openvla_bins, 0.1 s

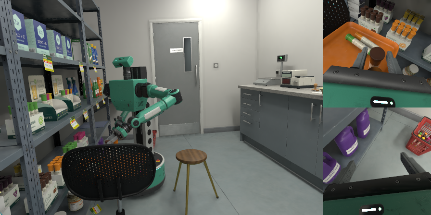R -521 270 2373, -31 45 84, 75 -42 51, 110. L -337 217 1289, -74 58 -35, -50 -11 86, 46. Base. Camera 1170, -5 -98 -17

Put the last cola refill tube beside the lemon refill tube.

128 128 128 128 128 128 255 128 128 128 128 128 128 65 128 128 128
